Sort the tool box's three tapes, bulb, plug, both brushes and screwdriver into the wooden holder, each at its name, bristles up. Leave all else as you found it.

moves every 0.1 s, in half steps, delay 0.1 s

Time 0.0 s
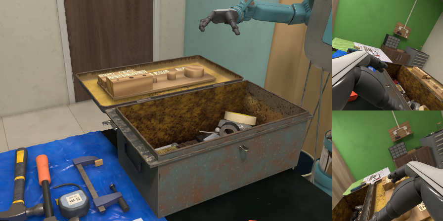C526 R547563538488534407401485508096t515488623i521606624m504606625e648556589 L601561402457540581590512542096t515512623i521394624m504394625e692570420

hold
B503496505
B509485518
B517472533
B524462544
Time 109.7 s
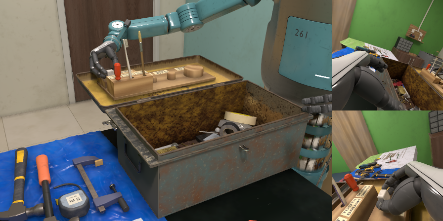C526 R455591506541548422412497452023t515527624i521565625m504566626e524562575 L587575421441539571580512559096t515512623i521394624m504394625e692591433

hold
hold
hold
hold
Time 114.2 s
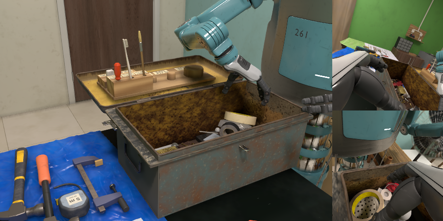C526 R559598477506596529592505462096t516488623i521602626m504606625e522567537 L587575421441540571580512559096t515512623i521394624m504394625e692591433

R507532517498486501500
R506524513498490501500
R503514508500494500500
R499506503
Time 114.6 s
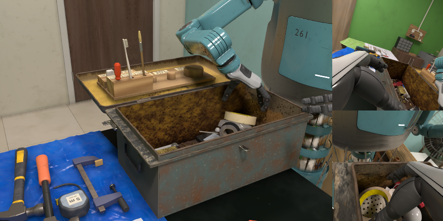C526 R560604480503596528595506470096t516488623i521602626m504606625e524570539 L587575421441540571580512559096t515512623i521394624m504394625e692591433

R500502500
hold
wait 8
R500502500
R499514503
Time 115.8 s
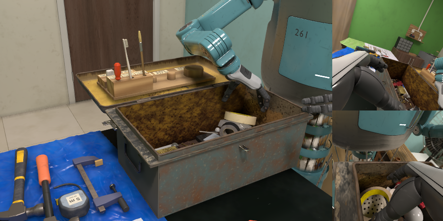C526 R560605480503596528596506471096t516488623i521602626m504606625e524570539 L587575421441539571580512559096t515512623i521394624m504394625e692591433

R498526504499500503500
R498532504
R499530503
R499528503
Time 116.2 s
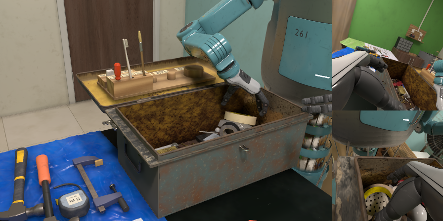C526 R560610481501596528596507471096t516488623i521602626m504606625e525571540 L587575421441540571580512559096t515512623i521394624m504394625e692591433

R501524504
R501520504
R499518503
R498514501
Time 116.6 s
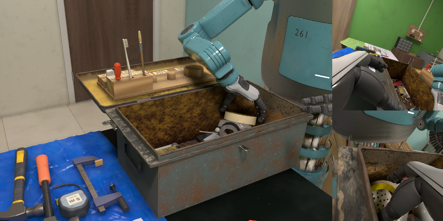C526 R560615482501596528595507471096t516488623i521602626m504606625e526573541 L587575421441540571580512559096t515512623i521394624m504394625e692591433

R498510501
R498506501i500505498
Ri500505498
Ri500506498
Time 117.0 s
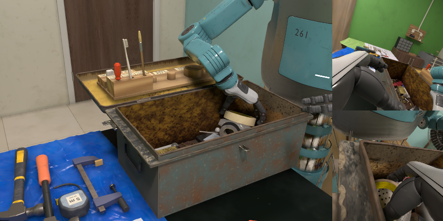C526 R559617482501596528595507471096t516488623i521602625m504606625e527574542 L587575421441540571580512559096t515512623i521394624m504394625e692591433

hold
Ri500504499
Rt500509501i500496501m500495500
R503500501
